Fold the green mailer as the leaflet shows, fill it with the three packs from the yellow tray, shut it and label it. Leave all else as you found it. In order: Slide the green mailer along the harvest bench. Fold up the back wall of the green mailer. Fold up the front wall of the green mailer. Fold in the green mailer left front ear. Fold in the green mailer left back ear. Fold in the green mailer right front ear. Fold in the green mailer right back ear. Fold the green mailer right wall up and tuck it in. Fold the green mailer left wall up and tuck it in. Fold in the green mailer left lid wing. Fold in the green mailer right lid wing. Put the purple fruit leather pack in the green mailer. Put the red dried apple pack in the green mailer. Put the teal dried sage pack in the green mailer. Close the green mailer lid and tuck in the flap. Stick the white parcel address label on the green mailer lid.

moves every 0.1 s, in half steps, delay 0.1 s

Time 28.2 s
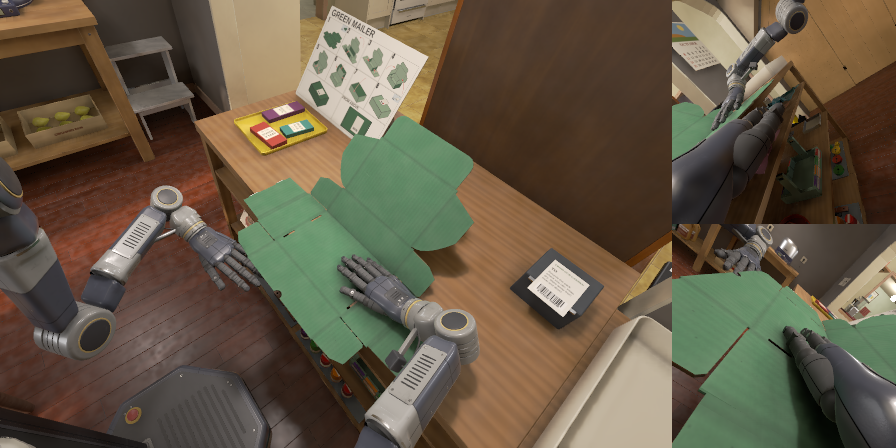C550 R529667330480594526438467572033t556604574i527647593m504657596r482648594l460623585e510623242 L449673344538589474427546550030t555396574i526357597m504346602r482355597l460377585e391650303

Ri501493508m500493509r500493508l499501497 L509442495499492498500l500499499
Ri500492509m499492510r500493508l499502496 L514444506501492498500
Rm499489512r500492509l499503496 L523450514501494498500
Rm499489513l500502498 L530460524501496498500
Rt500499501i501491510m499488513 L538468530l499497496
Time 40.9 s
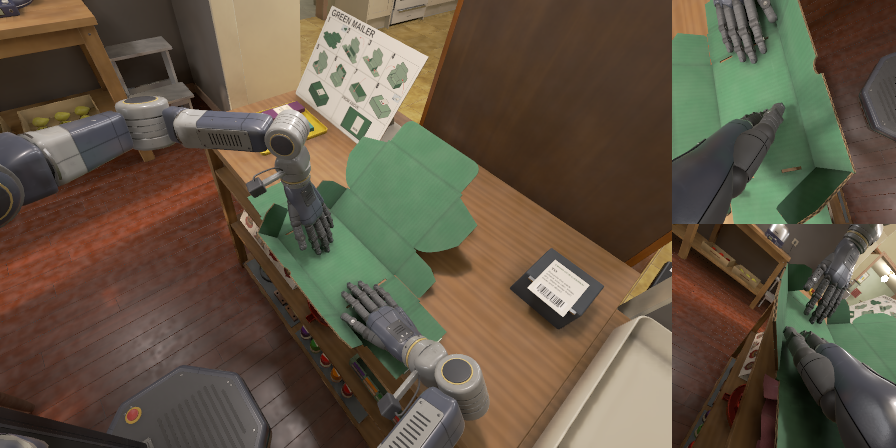C550 R529664305486596524450473582028t553605574i527643598m505653602r482645597l460623585e498631217 L482643368459587526425451545029t555396574i526359600m505346602r483355598l460377585e412596389

R505504369481518493500i501495505m503478518
R503502370481518493500t501500501
R490504376483518492500t503499501i500500499m501479517
R471508388484516494500i500502498e423514450 Lm496502502
R446504437489512497500i499504496m498508494 Lm496502503
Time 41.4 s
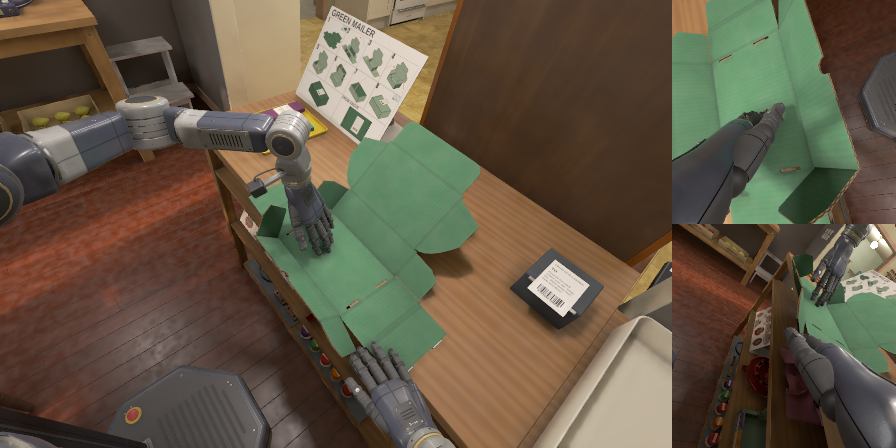C550 R528663271494598517465482592017t555604575i528639602m508634618r482646596l460623585e479635201 L482644367459587526425451545029t555396574i526359600m505346600r483355598l460377585e413596389

R426506497i499504496m497519485 Lm497502503
R437502540m497518485
R466490556m498509491 Lm498503504
R500480548 Lm498503504
R525474528
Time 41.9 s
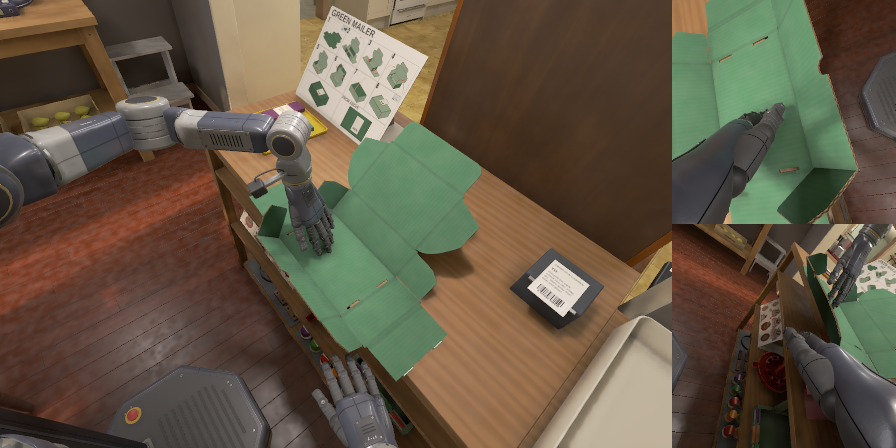C550 R515662275496599513468486594029t555604575i527643597m505653603r482645597l460623585e473639203 L482644367458587526426451545030t555396574i526359600m504345600r483355598l460377585e413596389

R536470516 Lm497504505
R537468518e553470497
R533470526 Lm498504505
R527472534 Lm499505506
R516472541
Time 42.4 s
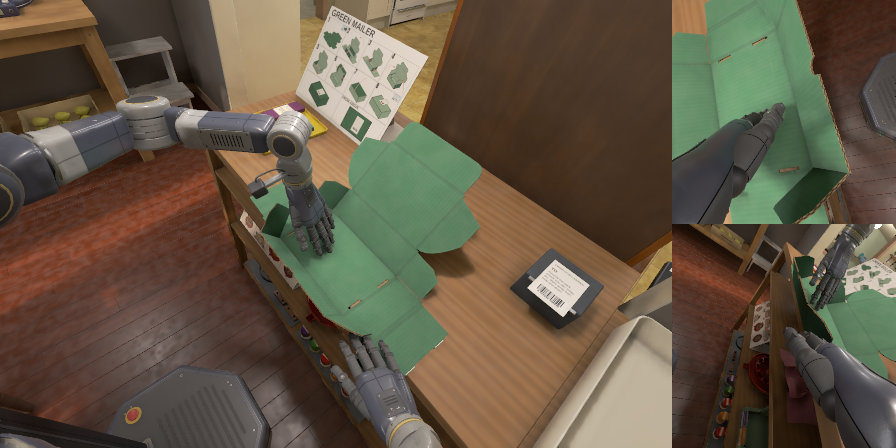C550 R525654281495599513468486594029t555604575i527643597m504653602r483644598l460623585e487632204 L482643367458587526426451545030t555396574i526359600m503345600r483355598l460377585e413596389

R509476545r499501498
R501480546 Lm500506506
R491482547m499502498r500501500
R480486546 Lm501506506
R471490544m499503497
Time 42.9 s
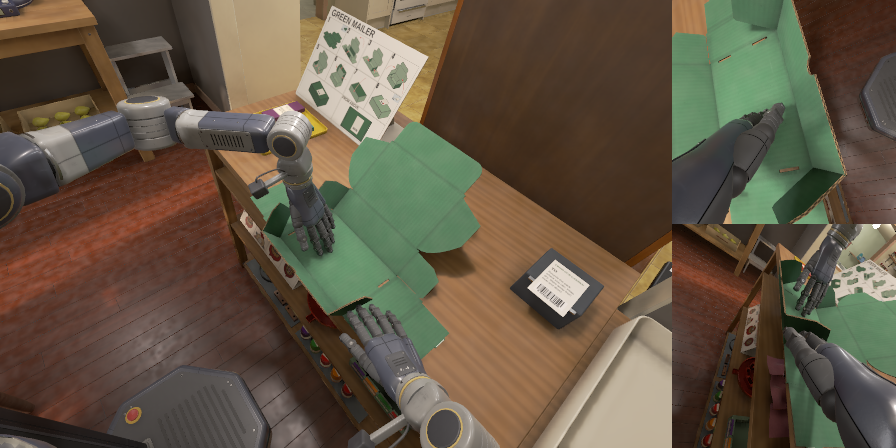C550 R525648294495599513468486594029t555604575i527643597m505652604r482646597l460623585e495630210 L483644367459587526425451545030t555396574i526359600m503345600r483355598l460377585e413596389

R463496538e505504511 Lm501506507
R458500533m500500499r500500499e500506508
R469502522i501501498m500499501r500499500 Lm501507508
Lm502507508
R511502482i501501499 Lm502508509
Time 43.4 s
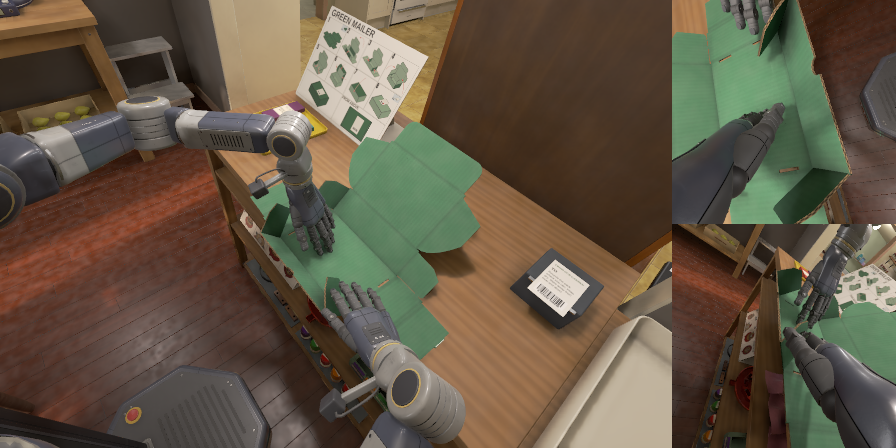C550 R517648302496599513468486594029t555604575i526643597m504654601r482645597l460623585e495631212 L483644367459587526425451545030t555396574i526359600m503345600r483355598l460377585e413596389

R533500457i501500500
R544500443i501500501
R545500441i501500500 Lm502509509
R547500440e501482477
R548498442i500499500 Lm502509509
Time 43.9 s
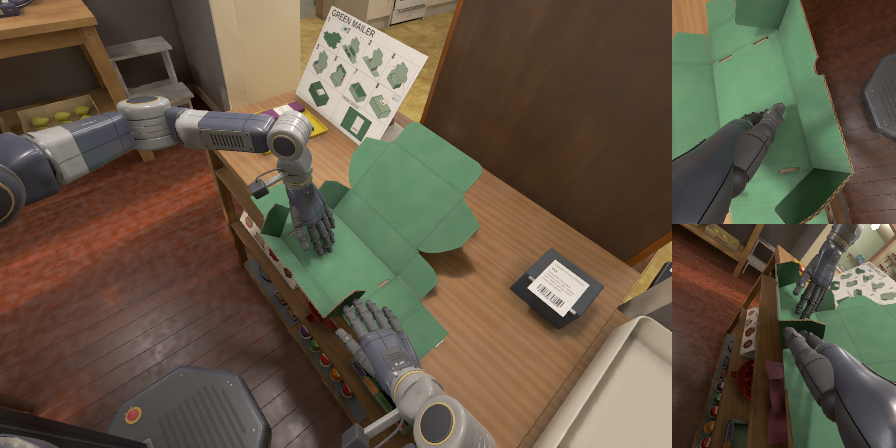C550 R527648289495599514468486594030t555604575i527644597m504654602r482644597l460623585e493629206 L483643367459587526425451544029t555396574i526358600m504346601r483355598l460377585e413596389

R532498459
hold
R499500498 Lm502509509
hold
Lm502509510
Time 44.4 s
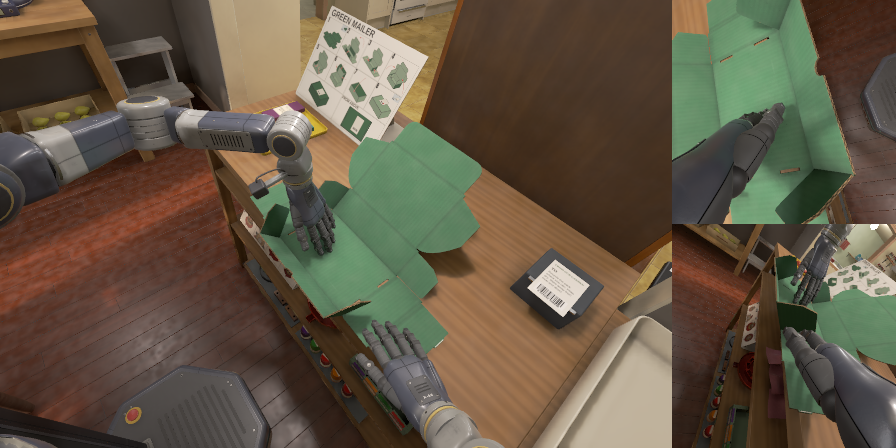C550 R533648282495599513468486594029t555604575i527643597m504654602r482644597l460623585e494627205 L483643367459587526425451544029t555396574i526358599m504346601r483355598l460377585e413596389

hold
R499500502
hold
R499500502
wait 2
R540518523507510502500
